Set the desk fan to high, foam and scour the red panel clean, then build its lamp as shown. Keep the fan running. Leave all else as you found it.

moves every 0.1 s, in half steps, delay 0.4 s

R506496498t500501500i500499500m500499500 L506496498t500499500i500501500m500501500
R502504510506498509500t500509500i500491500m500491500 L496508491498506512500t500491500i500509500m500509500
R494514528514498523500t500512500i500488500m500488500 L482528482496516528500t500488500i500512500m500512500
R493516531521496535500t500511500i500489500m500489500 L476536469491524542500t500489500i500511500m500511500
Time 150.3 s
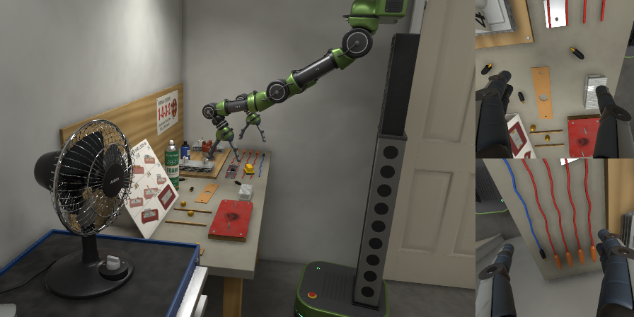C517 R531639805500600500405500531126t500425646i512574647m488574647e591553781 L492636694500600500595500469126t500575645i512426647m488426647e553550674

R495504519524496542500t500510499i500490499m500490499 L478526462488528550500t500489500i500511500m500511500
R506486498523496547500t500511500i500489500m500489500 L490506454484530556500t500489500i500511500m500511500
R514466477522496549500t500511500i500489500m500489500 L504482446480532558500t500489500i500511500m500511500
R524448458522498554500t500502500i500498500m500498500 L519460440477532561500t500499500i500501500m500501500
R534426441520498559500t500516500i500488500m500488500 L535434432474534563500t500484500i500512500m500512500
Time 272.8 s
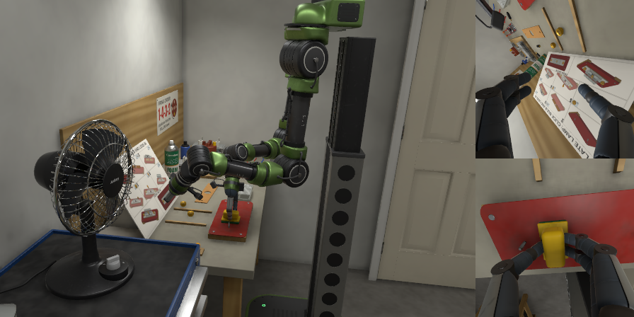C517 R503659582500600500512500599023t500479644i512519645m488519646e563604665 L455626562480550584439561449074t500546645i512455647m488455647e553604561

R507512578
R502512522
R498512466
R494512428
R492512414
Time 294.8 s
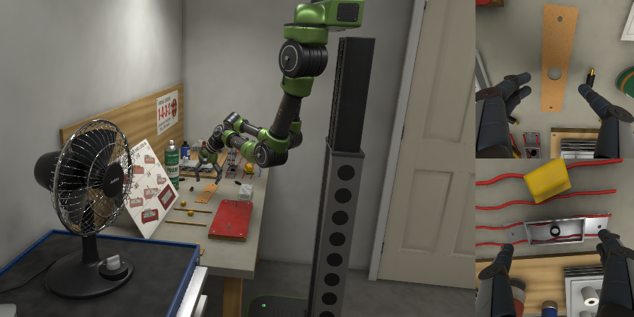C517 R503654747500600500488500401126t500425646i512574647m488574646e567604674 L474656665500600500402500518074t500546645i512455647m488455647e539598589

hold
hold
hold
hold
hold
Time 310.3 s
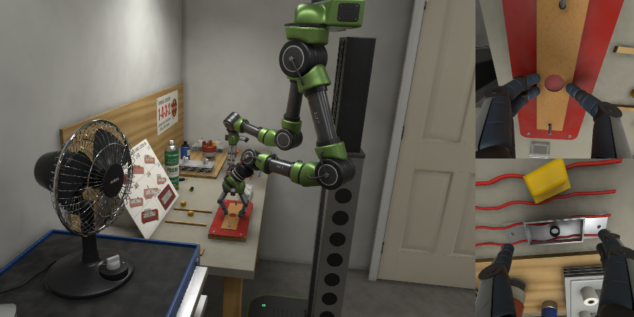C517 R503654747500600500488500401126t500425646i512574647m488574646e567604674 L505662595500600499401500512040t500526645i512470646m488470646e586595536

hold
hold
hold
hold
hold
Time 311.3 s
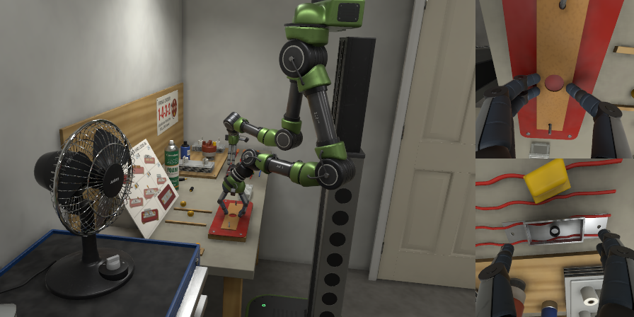C517 R503654747500600500488500401126t500425646i512574647m488574646e567604674 L505662595500600499401500512040t500526645i512470646m488470646e586595536

hold
hold
hold
hold
hold
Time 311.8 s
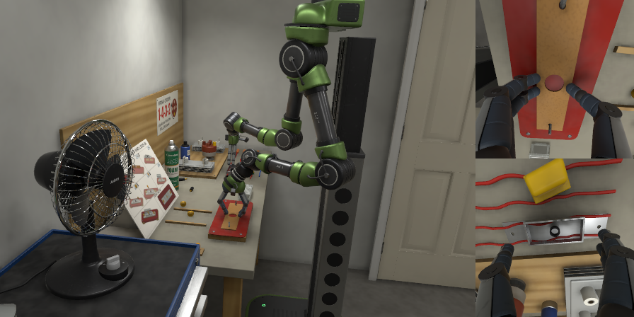C517 R503654747500600500488500401126t500425646i512574647m488574646e567604674 L505662595500600499401500512040t500526645i512470646m488470646e586595536

hold
hold
hold
hold
hold
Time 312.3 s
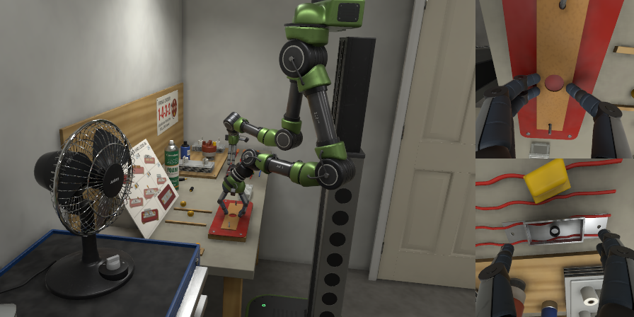C517 R503654747500600500488500401126t500425646i512574647m488574646e567604674 L505662595500600499401500512040t500526645i512470646m488470646e586595536

hold
hold
hold
hold
R502530498 L500500500t500492498i500506499m500507499
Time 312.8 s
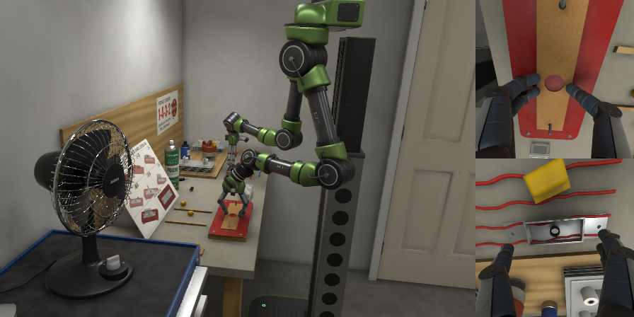C517 R503654747500600500488500401126t500425646i512574647m488574646e567604674 L505662595500600499401500512040t500526645i512470646m488470646e586595536

R504562497500502500500 Lt500503500i500498500m500498500
R504578497 Lt500515501i500489500m500489501
R502566498 Lt500520501i500485500m500485501
R502540498 Li500486500m500486500
R502518500 L502492498i500493500m500493500
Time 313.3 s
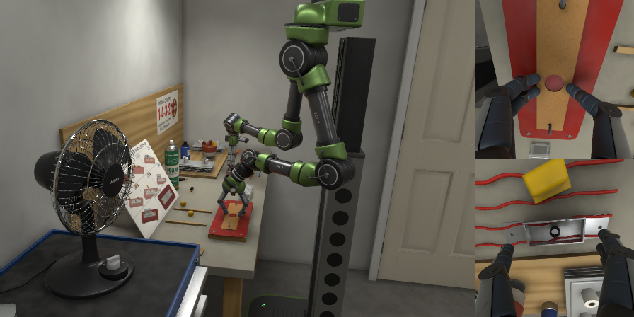C517 R503655747500600500488500401126t500425646i512574647m488574646e567604674 L505662595500600499401500512040t500526645i512470646m488470646e586595536

R502504500 L499460492500496500500
L494426481500492500500
L478414449500478500500
L464422417500462500500
L453434393500452500500m500501500
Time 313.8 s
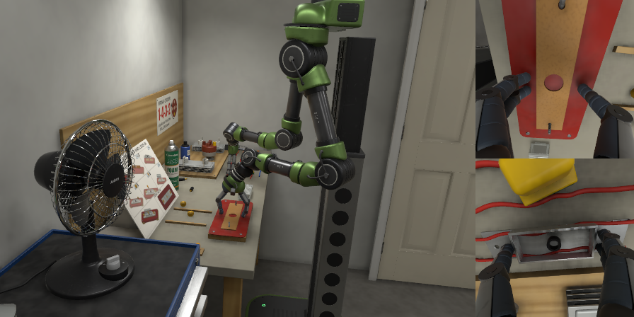C517 R503668747500600500487500401126t500425646i512574647m488574646e567604674 L505662595500600499401500512074t500546646i512455647m488455647e586596536

L450440385498448500500
L447440382498448500500
L447440382498448500500
L447442380498448500500
L447444382498448500500
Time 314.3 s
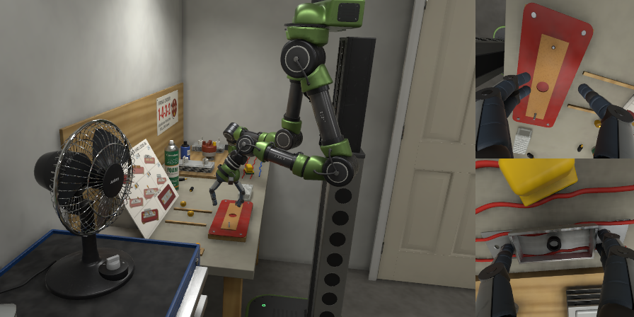C517 R503668747500600500487500401126t500425646i512574647m488574646e567604674 L499647583500600500400500493074t500546646i512455647m488454647e592595543

L451448391498454498500
L458454406500460498500
L474470440498474500500
L490486469
L500496492
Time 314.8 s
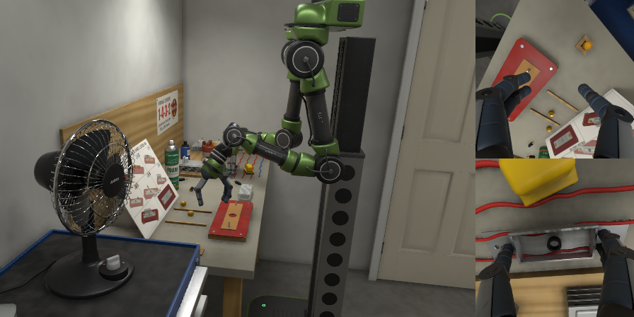C517 R503668747500600500487500401126t500425646i512574647m488574646e567604674 L487634557500600500411500455074t500546646i512455647m488455647e586599561

hold
L502500500500500500500
L500500500
hold
hold
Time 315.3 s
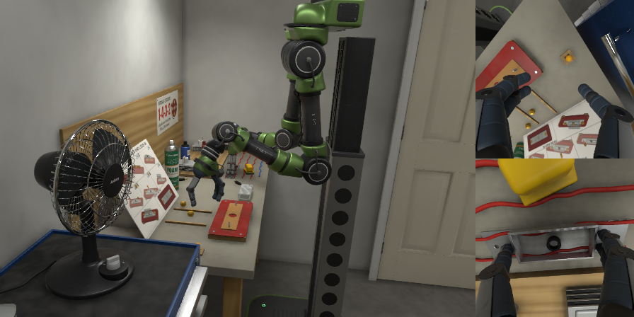C517 R503668747500600500487500401126t500425646i512574647m488574646e567604674 L481628544501600499421500439074t500546646i512455647m488455647e575602564

hold
R502498502 L502500502
hold
hold
hold
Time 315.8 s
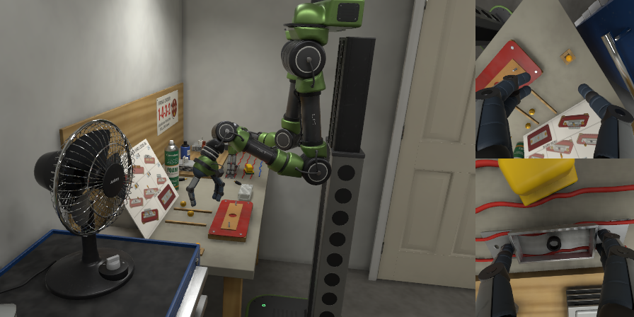C517 R503668747500600500487500401126t500425646i512574647m488574646e567604674 L481628545501600499421500439074t500546646i512455647m488455647e575602564

hold
hold
hold
hold
hold
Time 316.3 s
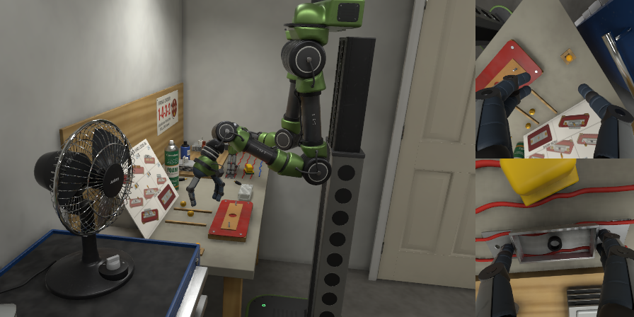C517 R503668747500600500487500401126t500425646i512574647m488574646e567604675 L481628545501600499421500439074t500546646i512455647m488455647e575602564

hold
hold
hold
hold
hold
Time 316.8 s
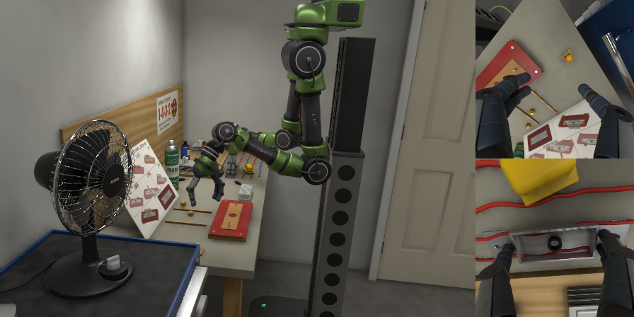C517 R503668747500600500487500401126t500425646i512574647m488574646e567604675 L481628545501600499421500439074t500546646i512455647m488455647e575602564

hold
hold
hold
hold
R502500498t500505500i500495500m500494500
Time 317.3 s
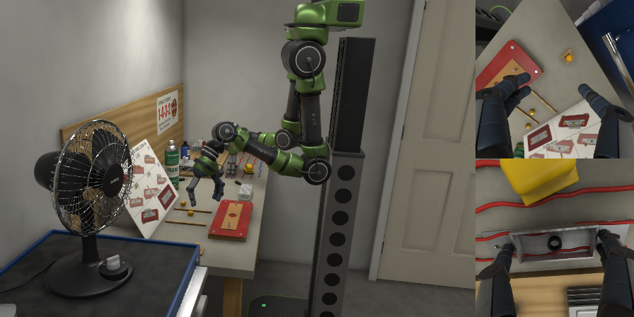C517 R503668747500600500487500401126t500425646i512574647m488574646e567604675 L481628545501600499421500439074t500546646i512455647m488455647e575602564

R501500496498502500500
Rt500505500m500495500
R502498498498500500500t500499500i500497499m500501500
Rt500505502i500497501m500496502
R502498500500498502500t500518504i500489503m500486503
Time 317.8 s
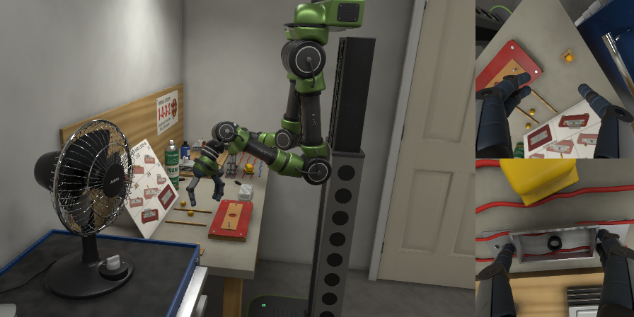C517 R503668747500600500487500401126t500428646i512571647m488570647e567604675 L481628545501600499421500439074t500546646i512455647m488455647e575602564

R502498500t500530505i500480505m500477504
Rt500532504i500476504m500475503
R502498500500500500500i500475504m500474503
hold
Ri500474504
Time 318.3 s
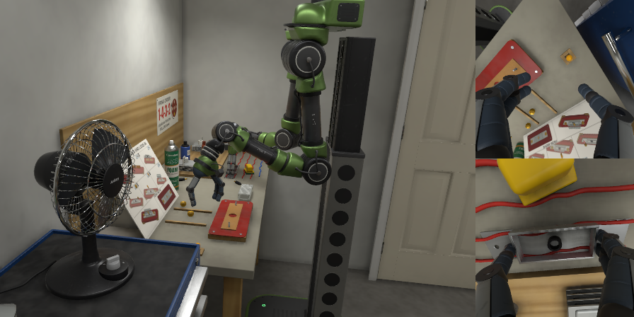C517 R503668747500600500487500401120t500431646i512568647m488568647e567604675 L481628545501600499421500439074t500546646i512455647m488455647e575602564

Rm500473504
hold
hold
hold
hold
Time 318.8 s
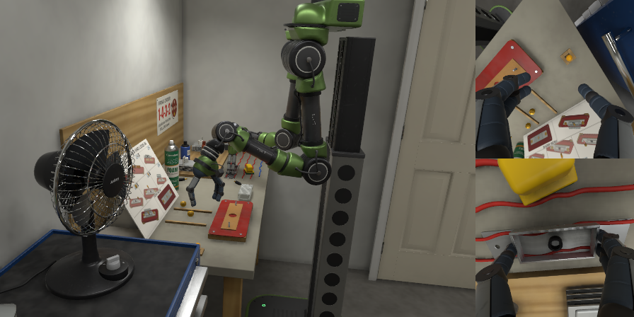C517 R503668747500600500487500401119t500433646i512568647m488568647e567604674 L481628545501600499421500439074t500546646i512455647m488455647e575602564

hold
hold
hold
hold
hold
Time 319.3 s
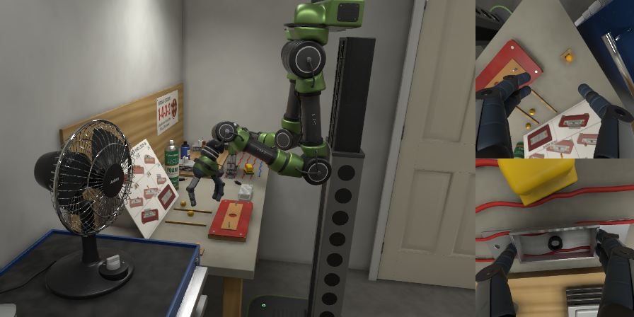C517 R503668747500600500487500401119t500432646i512568647m488568647e567604674 L481628545501600499421500439074t500546646i512455647m488455647e575602564

hold
hold
hold
hold
hold
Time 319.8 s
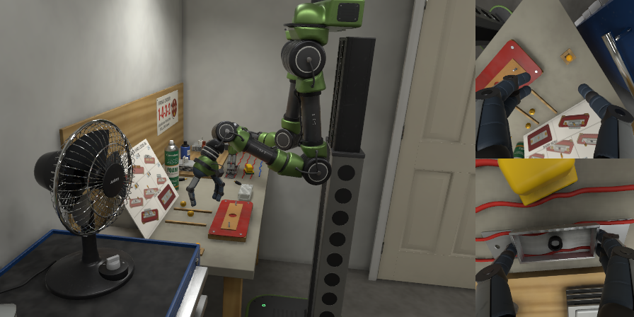C517 R503668747500600500487500401119t500432646i512568647m488568647e567604674 L481628545501600499421500439074t500546646i512455647m488455647e575602564

hold
hold
hold
hold
hold
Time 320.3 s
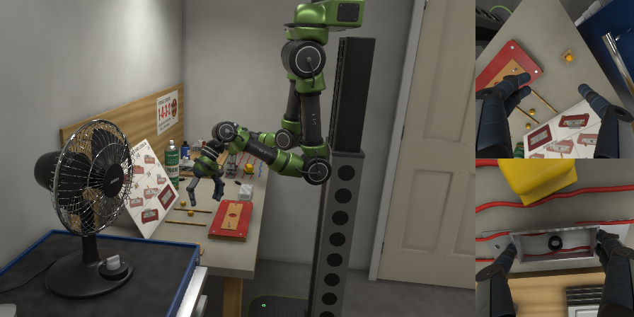C517 R503668747500600500487500401119t500432646i512568647m488568647e567604674 L481628545501600499421500439074t500546646i512455647m488455647e575602564

hold
hold
hold
hold
R501466494 Lt500495500i500505500m500505500
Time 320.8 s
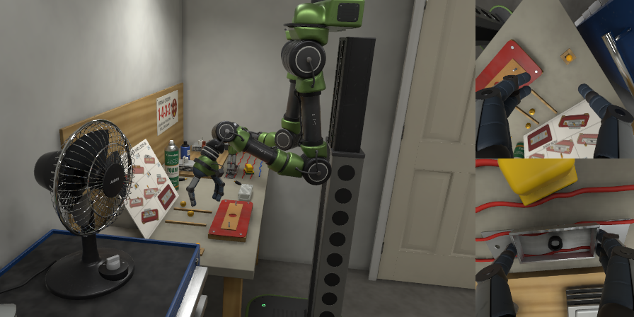C517 R503668747500600500487500401119t500432646i512568647m488568647e567604674 L481628545501600499421500439074t500546646i512455647m488455647e575602564

R499434484496502503500 Lt500488500i500512500m500512500
R489424443485510509500 Lt500488500i500512500
R483438399472518513500 Lt500488500i500512500m500512500
R477454368467524517500t500528503i500473504m500472504 Lt500497500i500502500m500503500
R473460359467528519500 Lt500493499i500506499m500506499
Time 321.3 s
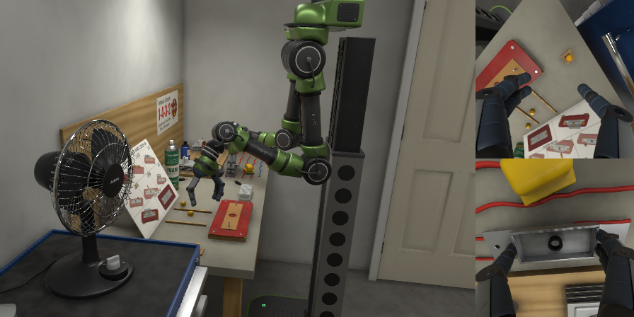C517 R503667747500600500487500401119t500433646i512568647m488568647e567604674 L481628545501600499421500439073t500545646i512456647m488456647e575602564

R472464355471530518500 Lt500499500i500501500m500502500
R472464353473534517500 Lt500494499i500505499m500505499
R474466352475540517500 Lt500499500i500502500m500502500
R474470352477546519500 Lt500496499i500503500m500503499
R475474360482552522500 Lt500501500i500500501m500499500
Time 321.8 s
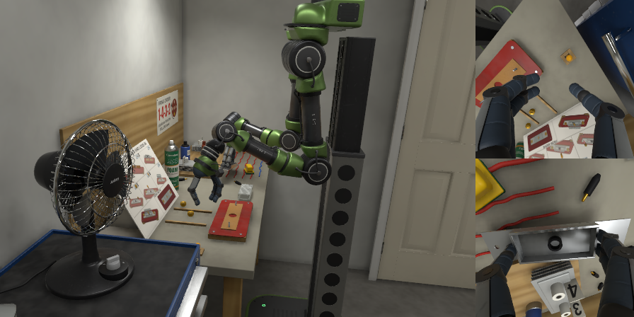C517 R498654726489598484475481405119t500432646i512568647m488568647e572604671 L481628545501600499421500439046t500532646i512468646m488469647e575602564

R477476370486558523500 Lm500499500
R483480387488564523500 Lt500502501
R486482403488568523500
R489484421486570523500
R493486432482574524500
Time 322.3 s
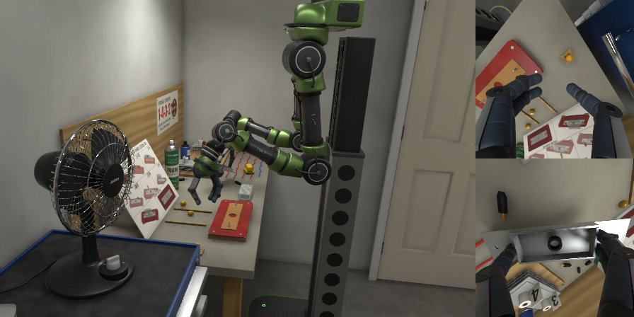C517 R490646691465590475449460424119t500432646i512568647m488567647e581603668 L481628545501600499421500439038t500527645i512472647m488473646e575602564

R497486443476576523500
R501486451471580520500
R502486457464580515500
R503488461459580512500
R503490465454580507500
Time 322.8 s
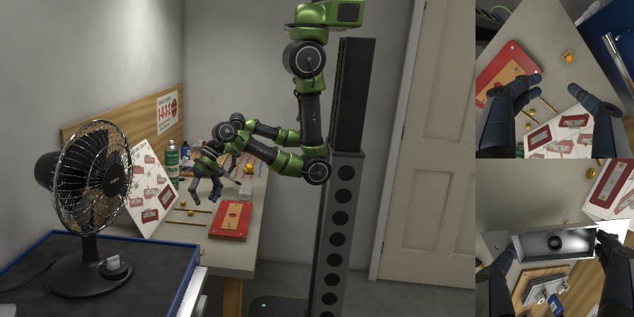C517 R486642671441580493427443463119t500432646i512567647m488567647e590602672 L481628545501600499421500439040t500529646i512472647m488472646e575602564

R501492463452578503500
R502494457449576498500
R500496449446574494500
R502500436447574488500
R503504422448572481500
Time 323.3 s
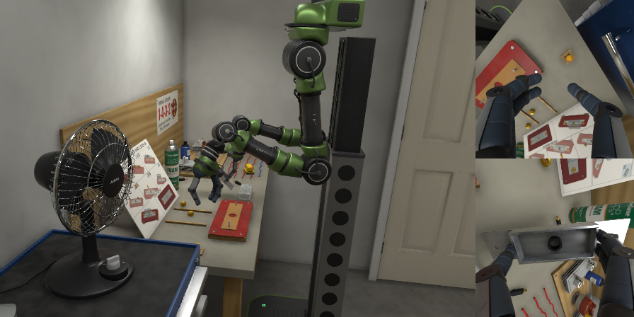C517 R486640663434575509428434520119t500432646i512567647m488567647e594601676 L481628545501600499421500439040t500529646i512472647m488472646e575602564

R508508401450570473500
R514512383453568468500
R526518367458562463500
R536520359466556462500
R546520357472546462500
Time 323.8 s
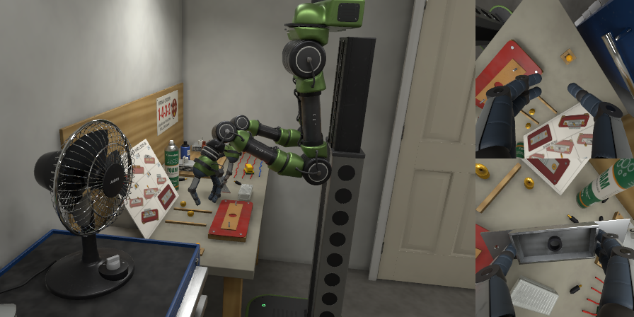C517 R486640651446583514455457578119t500432646i512567647m488567647e591602677 L481628545501600499421500439040t500529646i512472647m488472646e575602564

R555520359479540463500
R562518364483534465500
R565518372488528468500
R556530400491520475500
R542542433495512483500
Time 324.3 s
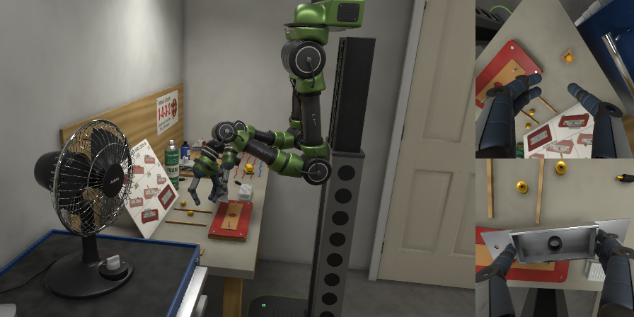C517 R493645619478597505494493600119t500432646i512567647m488567647e579604677 L481628545501600499421500439040t500529646i512472647m488472646e575602564

R524536467
hold
R504504499
R501500504500500500500
hold
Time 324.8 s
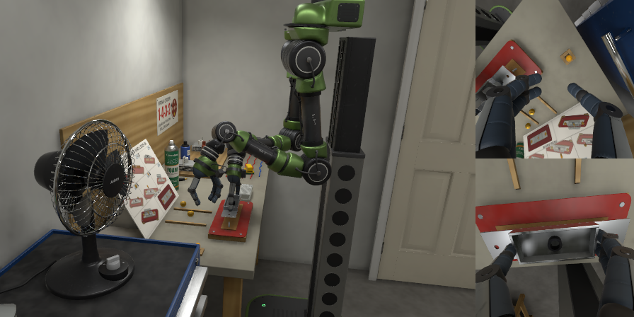C517 R505652595499600500512500599119t500432646i512567647m488567647e570604672 L481628545501600499421500439040t500529646i512472647m488472646e575602564

hold
hold
hold
R502498502 L504498501
hold
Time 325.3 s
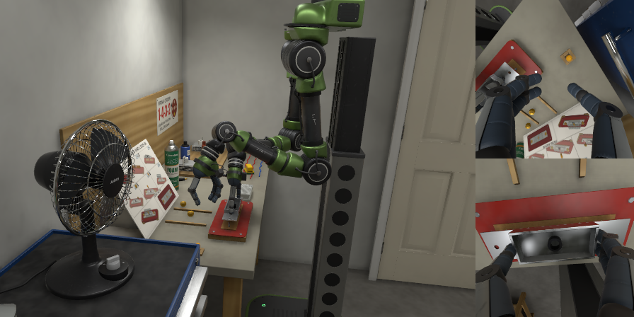C517 R505653595500600500512500599119t500432646i512567647m488567647e570604672 L481628545501600499421500439040t500529646i512472647m488472646e575602564

hold
L502498502
hold
hold
hold
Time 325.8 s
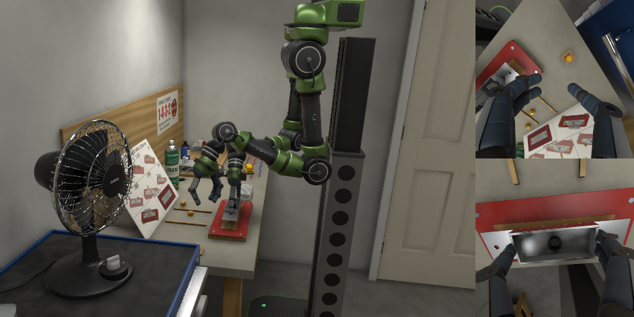C517 R505653595500600500512500599119t500432646i512567647m488567647e570604672 L481628545501600499421500439040t500529646i512472647m488472646e575602564

hold
hold
hold
Rt500529504m500474503
hold
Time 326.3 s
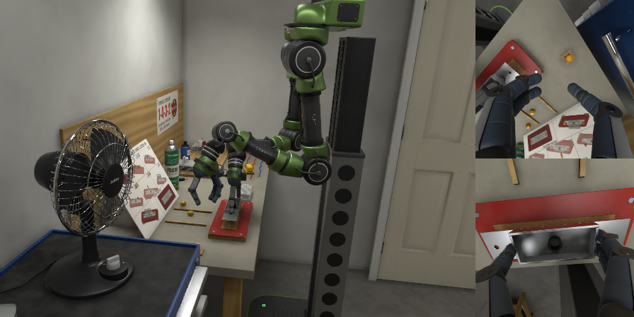C517 R505653595500600500512500599119t500432646i512567647m488567647e570604672 L481628545501600499421500439040t500529646i512472647m488472646e575602564

hold
hold
hold
hold
hold
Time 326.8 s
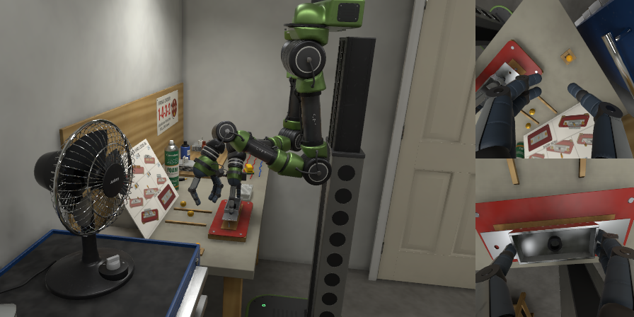C517 R505653595500600500512500599119t500432646i512567647m488567647e570604672 L481628545501600499421500439040t500529646i512472647m488472646e575602564

hold
hold
hold
hold
hold
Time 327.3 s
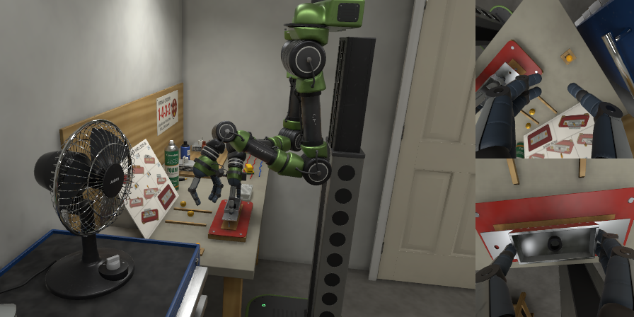C517 R505653595500600500512500599119t500432646i512567647m488567647e570604672 L481628545501600499421500439040t500529646i512472647m488472646e575602564

hold
R502500500
R502504500500502502500
R502510498
R502512498
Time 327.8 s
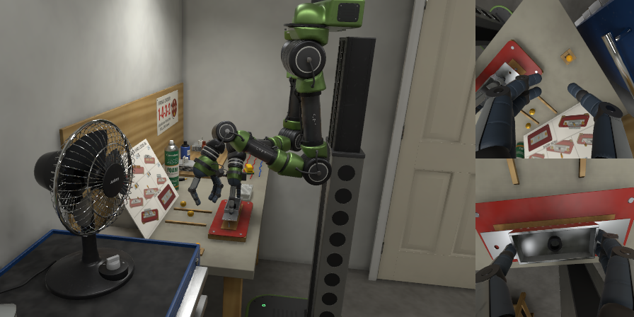C517 R505653595500600500512500599119t500432646i512567647m488567647e570604672 L481628545501600499421500439040t500529646i512472647m488472646e575602564

R502512498500500502500
R500512500
R502512502
R502512502
R502512502
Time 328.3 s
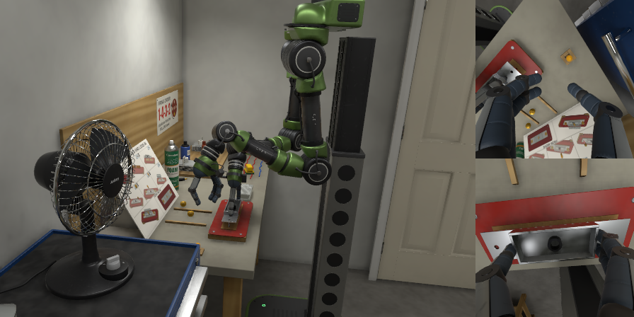C517 R505655594499600500513500599119t500432646i512567647m488567647e570604672 L481628545501600499421500439040t500529646i512472647m488472646e575602564

R502512502
R502512502
R502512500
R502512500
R502512500
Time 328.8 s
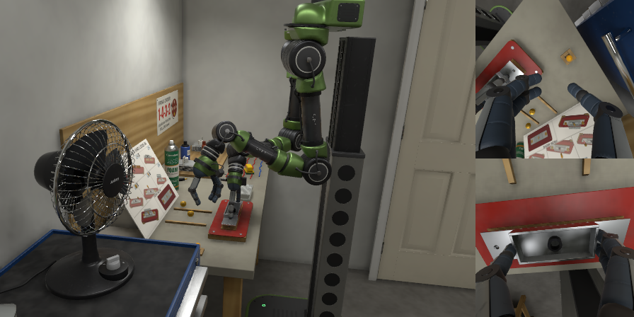C517 R505658594499600500513500599119t500432646i512567647m488567647e570604672 L481628545501600499421500439040t500529646i512472647m488472646e575602564

R502508502
R502498502
hold
hold
hold
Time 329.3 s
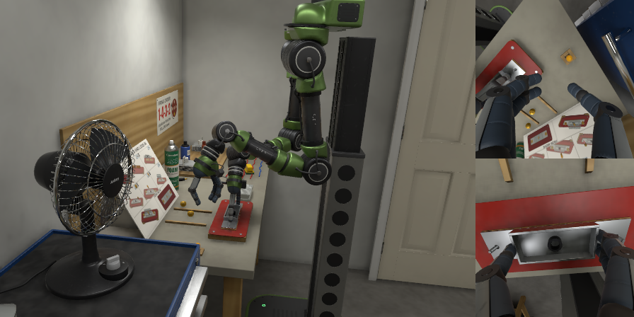C517 R505661594499600501513500599119t500432646i512568647m488567647e570604672 L481628545501600499421500439040t500529646i512472647m488472646e575602564

hold
hold
hold
hold
hold
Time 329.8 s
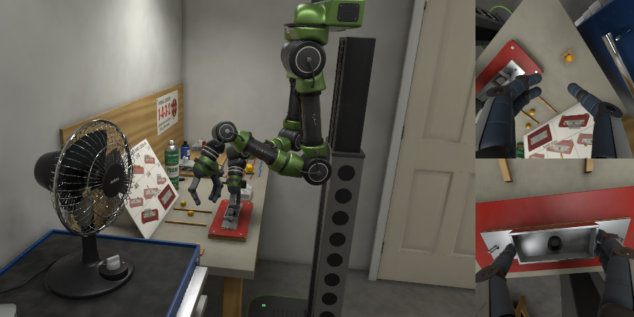C517 R505661594499600501513499599119t500432646i512567647m488567647e570604672 L481628545501600499421500439040t500529646i512472647m488472646e575602564

hold
hold
hold
hold
hold
